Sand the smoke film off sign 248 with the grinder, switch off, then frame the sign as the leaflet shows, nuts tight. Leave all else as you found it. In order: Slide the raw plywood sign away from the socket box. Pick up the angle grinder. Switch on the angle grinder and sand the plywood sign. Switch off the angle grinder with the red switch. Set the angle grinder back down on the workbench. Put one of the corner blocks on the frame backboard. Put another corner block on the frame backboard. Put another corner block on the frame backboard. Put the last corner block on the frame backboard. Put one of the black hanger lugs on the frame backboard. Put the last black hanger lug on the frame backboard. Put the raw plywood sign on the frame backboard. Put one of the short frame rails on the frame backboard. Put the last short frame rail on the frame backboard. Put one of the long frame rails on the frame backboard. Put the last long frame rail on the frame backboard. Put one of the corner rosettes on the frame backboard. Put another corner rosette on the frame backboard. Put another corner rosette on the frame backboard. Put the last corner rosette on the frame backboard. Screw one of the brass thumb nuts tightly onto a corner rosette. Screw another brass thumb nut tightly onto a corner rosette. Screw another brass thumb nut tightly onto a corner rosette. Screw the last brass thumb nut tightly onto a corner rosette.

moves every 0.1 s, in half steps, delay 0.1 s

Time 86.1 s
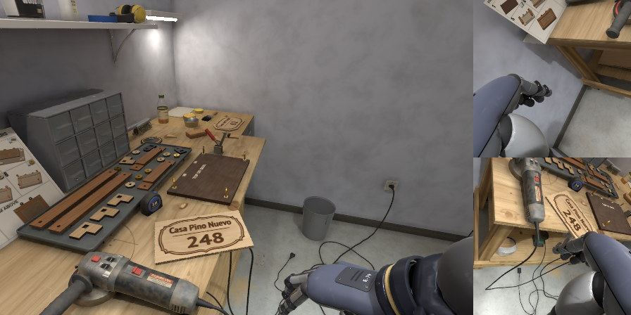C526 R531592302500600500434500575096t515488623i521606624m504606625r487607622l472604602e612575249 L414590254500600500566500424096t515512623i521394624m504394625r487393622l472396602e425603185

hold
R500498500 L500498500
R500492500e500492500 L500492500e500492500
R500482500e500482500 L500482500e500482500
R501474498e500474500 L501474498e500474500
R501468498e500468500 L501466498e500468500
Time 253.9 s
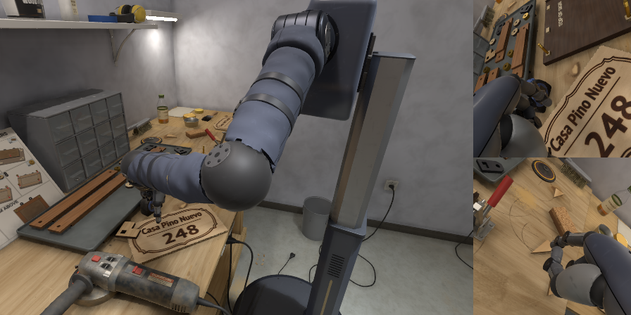C526 R516606582500600500403500525000t533578594i529609622m505540564r490538559l478537554e609519571 L446621405500600500510500401050t515498625i515409626m506457574r490460566l479461560e501546327

L406528514499518502500
L409528512499518502500
L425522510499516502500
L445516506500512500500
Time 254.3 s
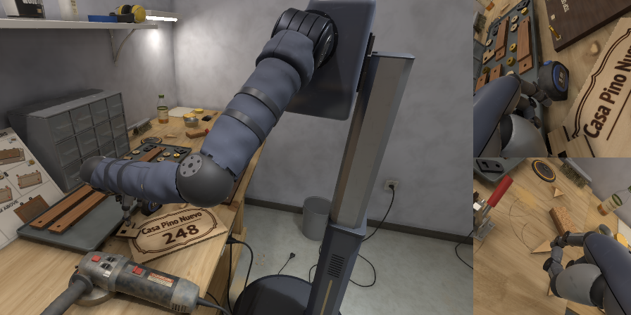C526 R516606582500600500403500525000t533578594i529609622m505540564r490538559l478537554e609519572 L426627408500600500496500400050t515498625i515409626m506457574r490460566l479461560e489558344

L471508503
L492502499
hold
L501500498499500502500
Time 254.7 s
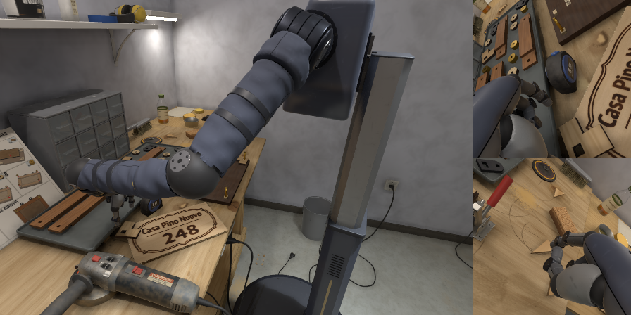C526 R516606582500600500403500525000t533578594i529609622m505540564r490538559l478537554e609519571 L421629408501600500492500400050t515498625i515409626m506457574r490460566l479461560e483560352

hold
L500502500
L499518496
L498538489499498502500
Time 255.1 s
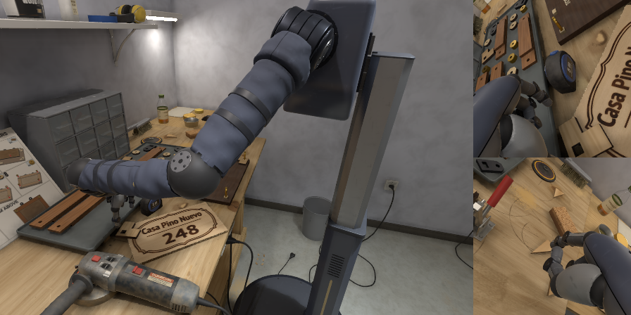C526 R516606582500600500403500525000t533578594i529609622m505540564r490538559l478537554e609519572 L421631408500600500492500400050t515498625i515409626m506457574r490460566l479461560e483560353

L499544491
L501542496
L500534500
L499524502
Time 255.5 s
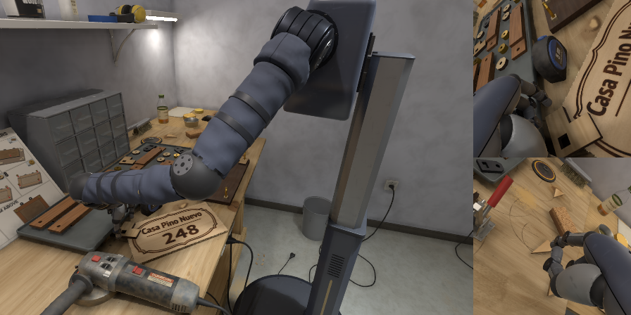C526 R516606582500600500403500525000t533578594i529609622m505540564r490538559l478537554e609519572 L421639407500600500492500400050t515498625i515409626m506457574r490460566l479461560e484563356

L500512500
L500504500
hold
hold
Lt500497500i500502500
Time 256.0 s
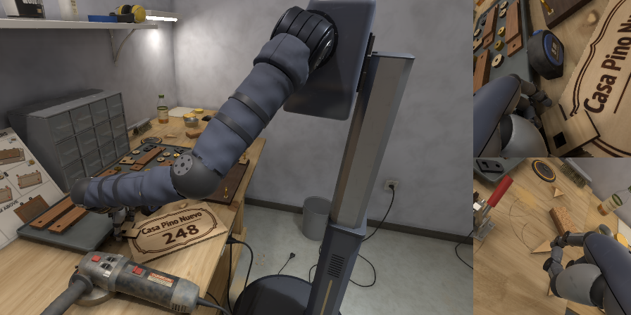C526 R516606582500600500403500525000t533578594i529609622m505540564r490538559l478537554e609519572 L420641407499600500492500400050t515498625i515409626m506457574r490460566l479461560e483564358

Lt500489500i500510500
Lt500489500i500511500
Lt500490500i500511500
Lt500499500i500501500
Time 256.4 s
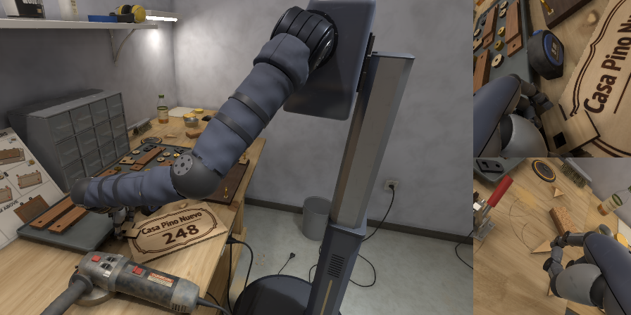C526 R516606582500600500403500525000t533578594i529609622m505540564r490538559l478537554e609519572 L420641407499600500492500400039t515491625i515416626m506457574r490460566l479461560e483564358

Lt501494500i501505500m500500498r500500498l500500498
Lt501490499i501509499m500500497r500500497
Lm500500497l501500497
Lt500488499i500512499m500500497r500500497
Lt500488499m500500497r500500497l501499497
Li501512499m500500497r500500497
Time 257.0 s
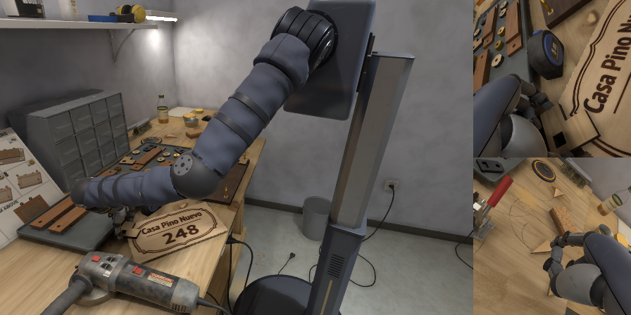C526 R516606582500600500403500525000t533578594i529609622m505540564r490538559l478537554e609519572 L420641407499600500492500400038t515490624i515416625m506457571r490460563l479461557e483564358

Lm500500497r500500497l500500498
L500496500m500500497r500500497l500500498
L500490500
L500484500m500500497r500499498l500499498
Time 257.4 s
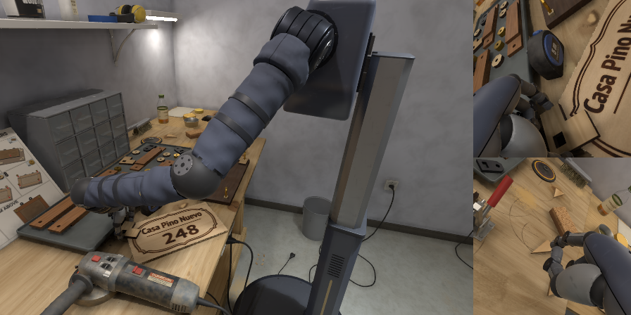C526 R516606582500600500403500525000t533578594i529609622m505540564r490538559l478537554e609519572 L420641407499600500492500400038t515490624i515417625m506457567r491460559l479461554e483564358

L500478500
L501466498
L502454501m500499499r499499499l500499499
L505438504500496500500
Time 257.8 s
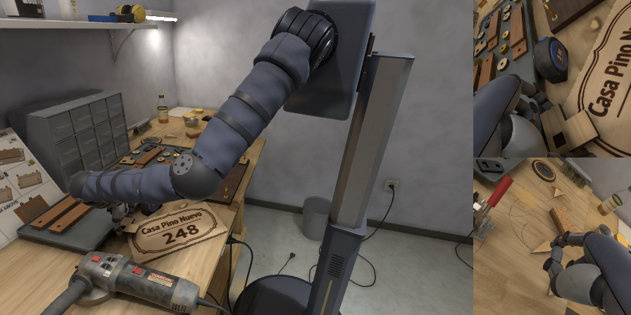C526 R516606582500600500403500525000t533578594i529609622m505540564r490538559l478537554e609519572 L420636407499600500492500400038t515490624i515417625m506457564r491459557l479460552e484562355

L511428506500492500500
L526444516501484498500m500499499r500499499l500499499
L541468527501474498500
L549484534500468500500e531488460
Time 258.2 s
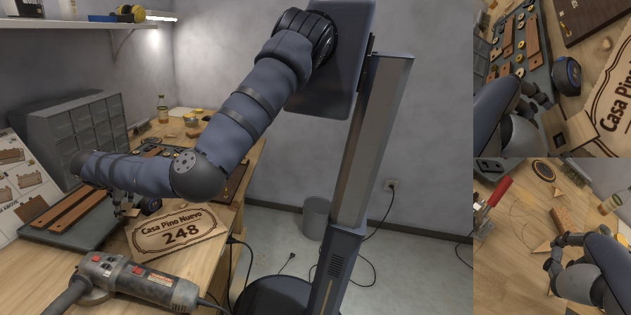C526 R516606582500600500403500525000t533578594i529609622m505540564r490538559l478537554e609519572 L423622409499600500499499400038t515490624i515417625m506455563r490458556l478458551e487558346

L553492536500466500500
L555496536500466500500
L554496538502466501500
L556496539503464499500
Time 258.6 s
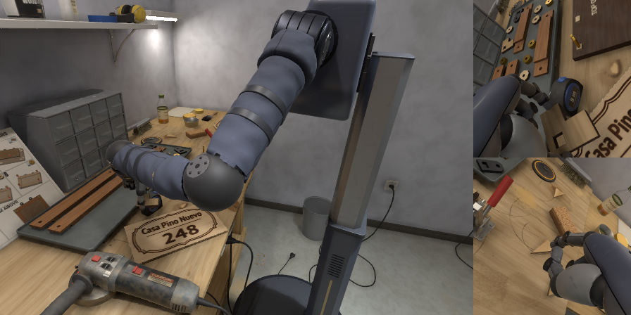C526 R516606582500600500403500525000t533578594i529609622m505540564r490538559l478537554e609519571 L435620416499600499524499403039t515490624i515417625m506455562r490458556l478458551e494556339

L556496539501464498500
L556498539500466500500
L554500538500466500500e558552522
L554500538500464500500
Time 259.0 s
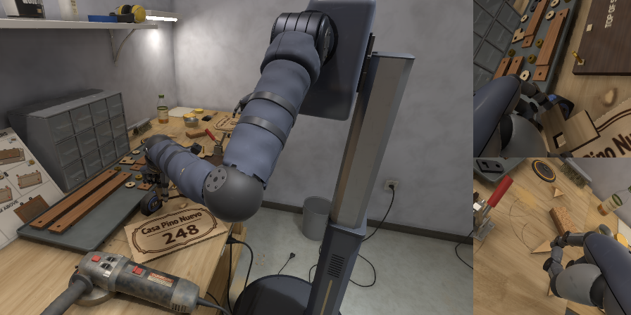C526 R516606582500600500403500525000t533578594i529609622m505540564r490538559l478537554e609519571 L447619425500600500549500413039t515490624i515417625m506455562r490458556l478458551e502561338

L554502538500464500500
L553502536499464502500
L555504536499466502500
L554504538500466500500
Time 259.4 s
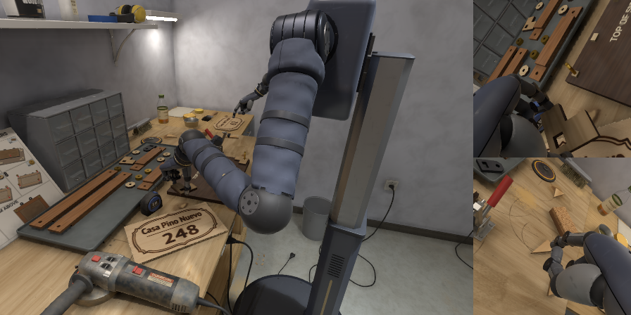C526 R516606582500600500403500525000t533578594i529609622m505540564r490538559l478537554e609519572 L459619433500600500571500430039t515490624i515417625m506455562r490458556l478458551e517574347

L554504538500464500500
L554506538498464499500
L554506538498466499500
L555506536499466502500e567518564
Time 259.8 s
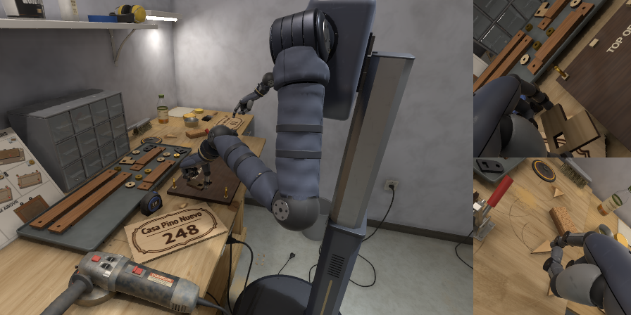C526 R516606582500600500403500525000t533578594i529609622m505540564r490538559l478537554e609519572 L472620442500600500588500452039t515490624i515417625m506455562r490458556l478458551e535583361

L551508535499468502500e543510547
L538516526500476500500e510504525
L519522513500486500500e488502504
L506518502e485502495
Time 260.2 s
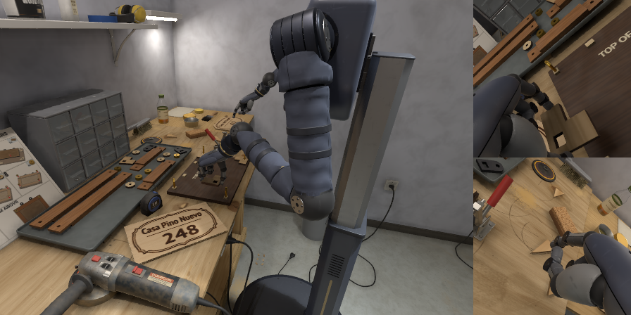C526 R516606582500600500403500525000t533578594i529609622m505540564r490538559l478537554e609519571 L483623449499600500596501474039t515490624i515417625m506455562r490458556l478458551e545586371

Le492500497
hold
hold
L520500505
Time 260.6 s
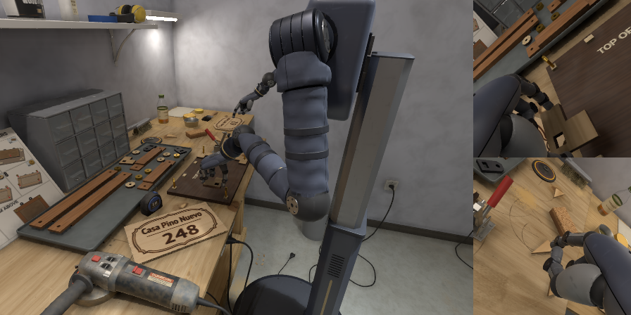C526 R516606582500600500403500525000t533578594i529609622m505540564r490538559l478537554e609519571 L483625450499600500597501476039t515490624i515417625m506455562r490458556l478458551e543586371

L537502511
L539502509e509498499
L530504506498500499500e499498496
L516508503
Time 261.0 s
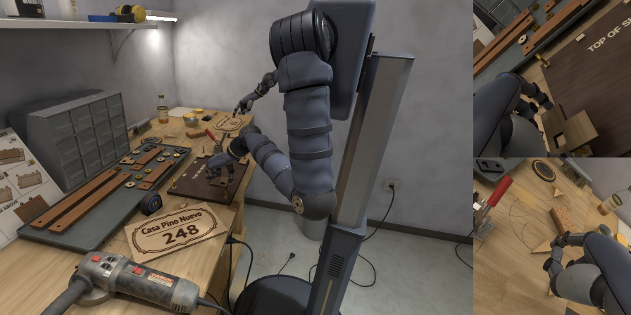C526 R516606582500600500403500525000t533578594i529609622m505540564r490538559l478537554e609519571 L490625451499600500597501476039t515490624i515417625m506455562r490458556l478458551e546585371

L506512502
L502520501
L501530498
L501536498
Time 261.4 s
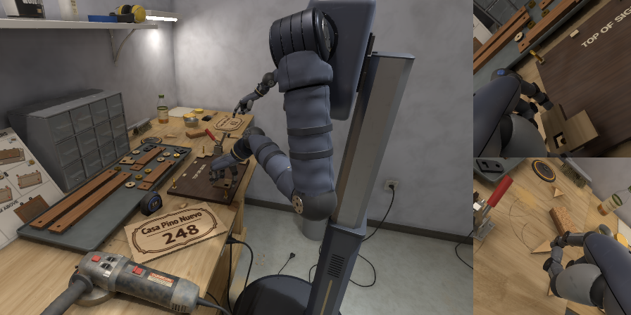C526 R516606582500600500403500525000t533578594i529609622m505540564r490538559l478537554e609519572 L492628452500600499597500476039t515490624i515417625m506455562r490458556l478458551e546585371

L501534498
L500526500
L500516500
hold
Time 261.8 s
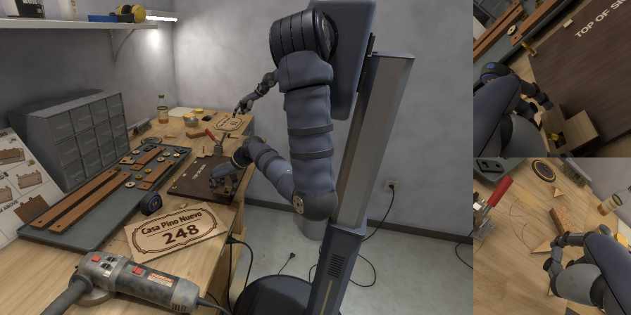C526 R516606582500600500403500525000t533578594i529609622m505540564r490538559l478537554e609519572 L492635452500600499597500476039t515490624i515417625m506455562r490458556l478458551e546585370

hold
L500500500
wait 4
L499500502
hold
hold
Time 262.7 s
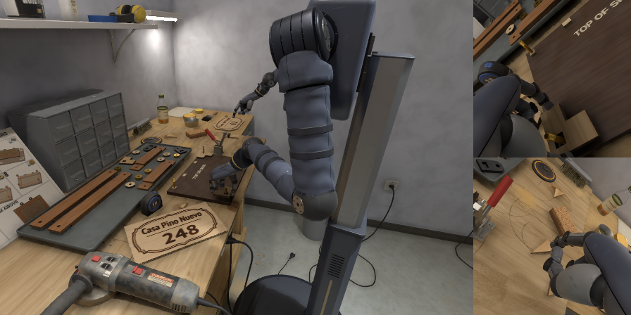C526 R516606582500600500403500525000t533578594i529609622m505540564r490538559l478537554e609519572 L492636452500600499597500476039t515490624i515417625m506455562r490458556l478458551e546585371

hold
L499504497
L499512497
L501514498
L501512498
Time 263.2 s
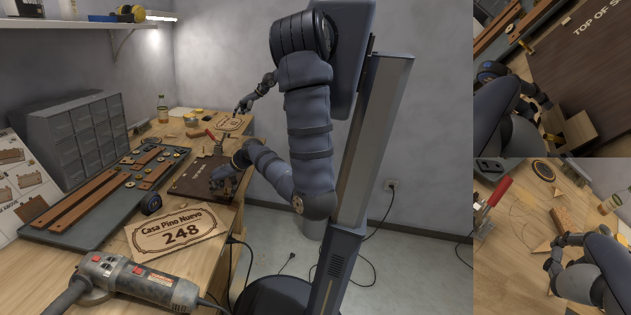C526 R516606582500600500403500525000t533578594i529609622m505540564r490538559l478537554e609519571 L492637452500600499597500476039t515490624i515417625m506455562r490458556l478458551e546585370

L501508498
hold
hold
Lt500494500i500506500
Lt500501500i500501500
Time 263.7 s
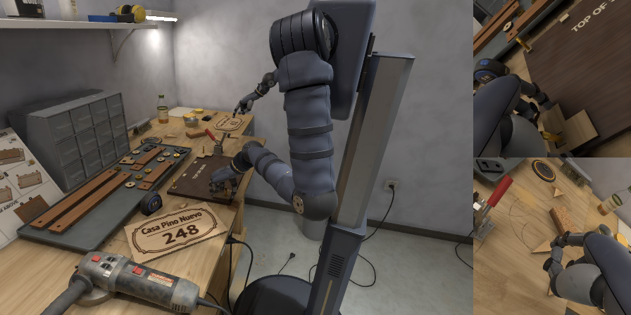C526 R516606582500600500403500525000t533578594i529609622m505540564r490538559l478537554e609519571 L492639452500600499597500476040t515491624i515416625m506455562r490458556l478458551e546585370

Lt500502500i500499500
Lt500503500i500497500
Lt500503500i500496500
Lt500505500i500494500m500501503r500501502l500501501
Li500494500m500501506r500502506l501503503
Li500495500r500501505l500501504
Lm500500506l500501503
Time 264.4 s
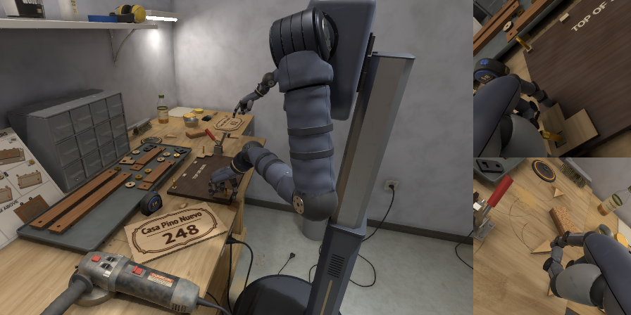C526 R516606582500600500403500525000t533578594i529609622m505540564r490538559l478537554e609519572 L492639452500600499597500476048t515496624i515409625m506456567r490460560l478460553e546585370

Lm500500506r500500502l500501506
L499494502r500500502
L500482500i500501500m500500503r500500502
L500466500i500502500r500500502
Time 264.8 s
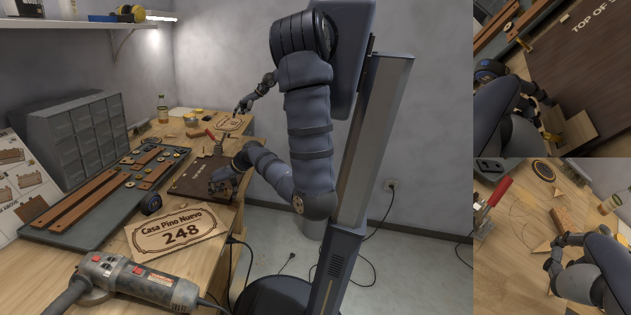C526 R516606582500600500403500525000t533578594i529609622m505540564r490538559l478537554e609519572 L492638452500600499597500476050t515497624i515407625m506456573r490459563l478461559e546585370

L500450500r500500502e495500496
L500432500r500500502
L500416500r500500502l501500500
L500430500
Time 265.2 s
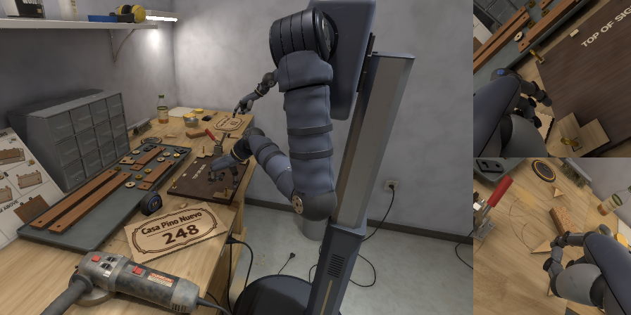C526 R516606582500600500403500525000t533578594i529609622m505540564r490538559l478537554e609519572 L492625452500600500597500476049t515497624i515409625m506456574r490459565l478461559e546585370

L500468500
L500494500
hold
hold
B500500498
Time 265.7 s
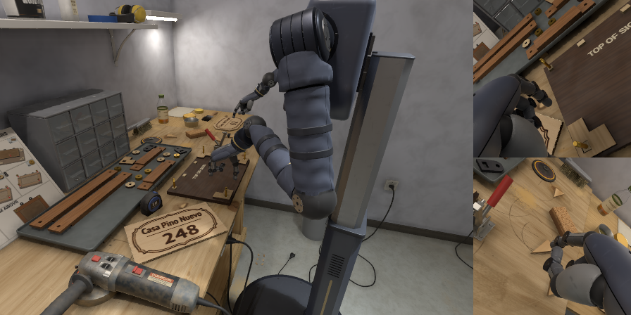C526 R516606582500600500403500525000t533578594i529609622m505540564r490538559l478537554e609519572 L492618452500600499597500476049t515497624i515409625m506456574r490460566l479461559e546585372

B500500490
B500500479
R502500501 B500500468
R504500501 B500500458
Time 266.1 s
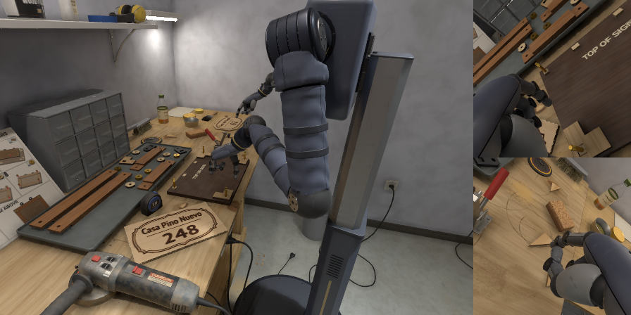C526 R522606584500600500404500529000t533578594i529609622m505540564r490538559l478537554e613519570 L492619455500600499596500472049t515497624i515409625m506456574r490460566l479461559e544585373

L501498503 B500500449
B500500442
R502500501 L500500500500502500500 B500500436
B500500430
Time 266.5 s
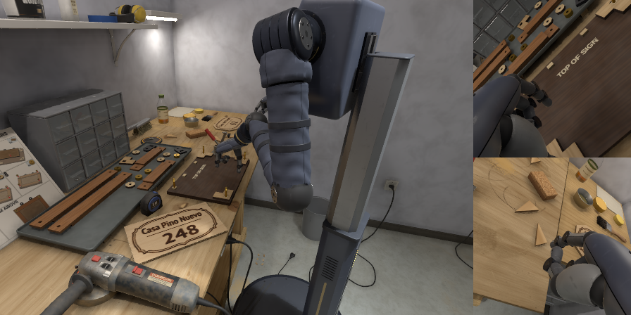C526 R547606590500600500410500544000t533578594i529609622m505540564r490538559l478537554e633519562 L497618468500600499590500456049t515497624i515409625m506456574r490460566l479461559e535585378

L500500500 B500500426
B500500424
B500500423
R501498498 B500500423
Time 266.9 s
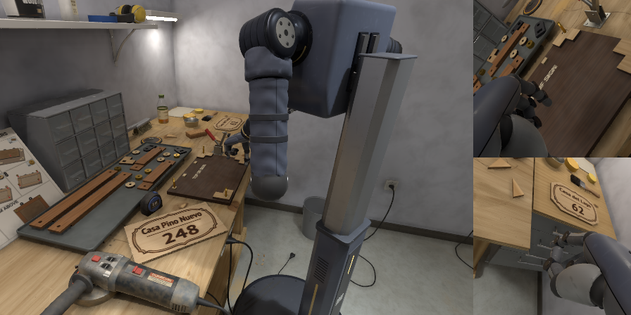C526 R583606592500600500423500563000t533578594i529609622m505540564r490538559l478537554e660519545 L506618485500600499577500436049t515497624i515409625m506456574r490460566l479461559e522585388

B500500425
B500500429
B500500435
B500500441
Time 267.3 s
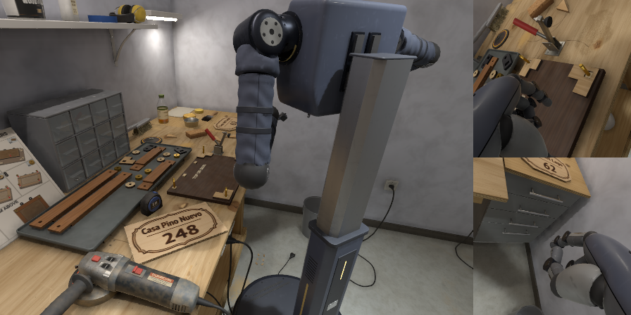C526 R618606585500600500439500579000t533578594i529609622m505540564r490538559l478537554e682518522 L518618498499600500561500420049t515497624i515409625m506456574r490460566l479461559e513585400

B500500449
R497500501 B500500458
B500500468
L498500499 B500500477
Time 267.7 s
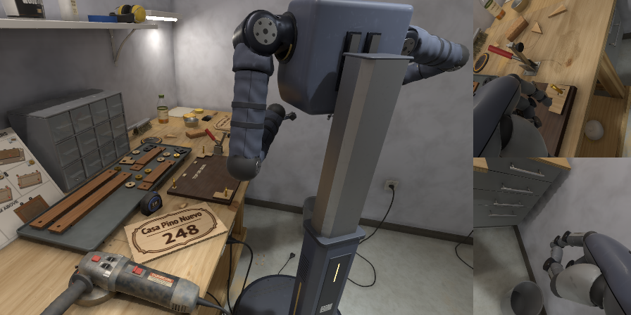C526 R639606576500600500452500587000t533578594i529609622m505540564r490538559l478537554e695519503 L528618505499600500548500412049t515497624i515409625m506456574r490460566l479461559e507585410

R497500501 B500500488
R496500501 L496500499
hold
hold
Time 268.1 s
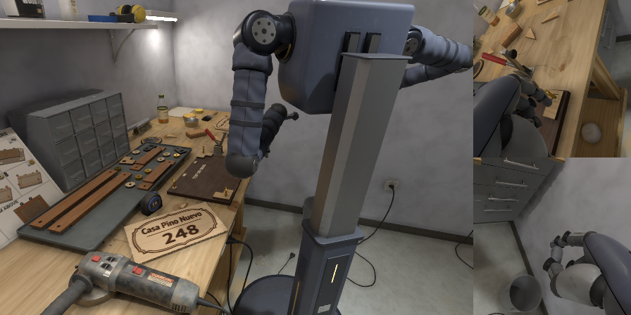C526 R644606574500600500454500589000t533578594i529609622m505540564r490538559l478537554e698519498 L530618507499600500545500411049t515497624i515409625m506456574r490460566l479461559e506585413

L500500500500498500500
hold
hold
Le516498491
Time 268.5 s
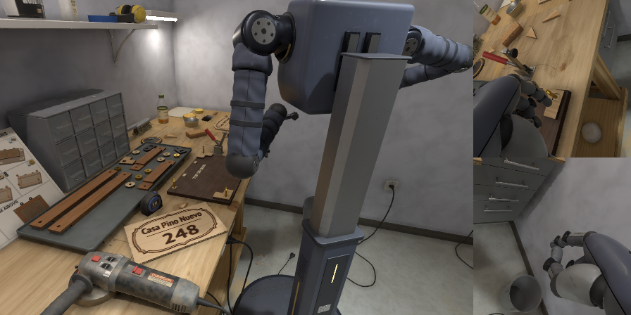C526 R643606574500600500454500589000t533578594i529609622m505540564r490538559l478537554e697519498 L530618507499600500546500411049t515497624i515409625m506456574r490460566l479461559e506585413

Le548494479
Le571490472
Le579486473
L502498501e580482477
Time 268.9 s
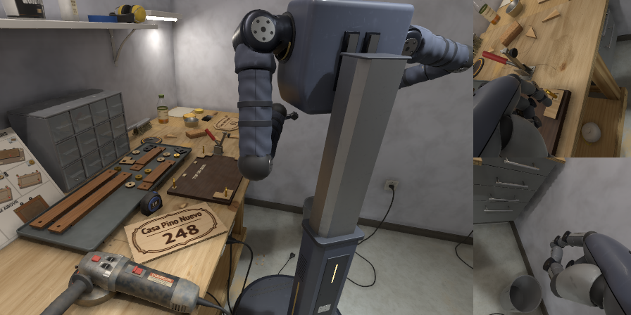C526 R643606574500600500454500589000t533578594i529609622m505540564r490538559l478537554e697519498 L530619507500600499546500411049t515497624i515409625m506456574r490460566l479461559e516584409

Le579480481
Le551486488
L498500499
hold
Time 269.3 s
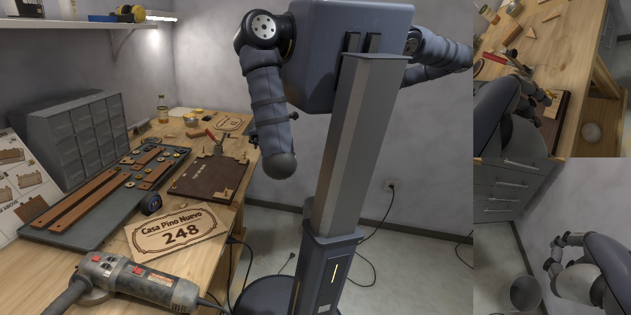C526 R643606574500600500454500589000t533578594i529609622m505540564r490538559l478537554e697519498 L530618507499600499546500411049t515497624i515409625m506456574r490460566l479461559e531580405

hold
hold
hold
R500498500
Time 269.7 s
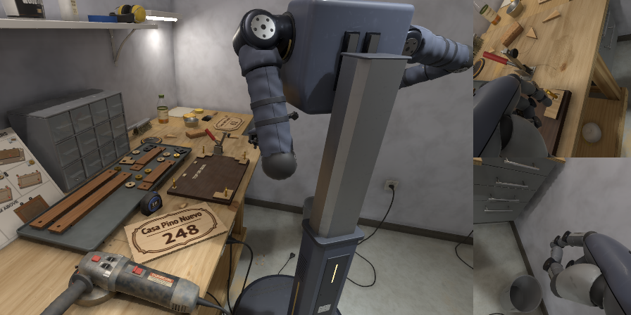C526 R643606574500600500454500589000t533578594i529609622m505540564r490538559l478537554e697519498 L530618507499600500546500411049t515497624i515409625m506456574r490460566l479461559e531580405

Re503504499 L500498500e506514502
Re503508497 Le508526503
R500498500e504510495 Le509532505
Re504510495 Le508532507
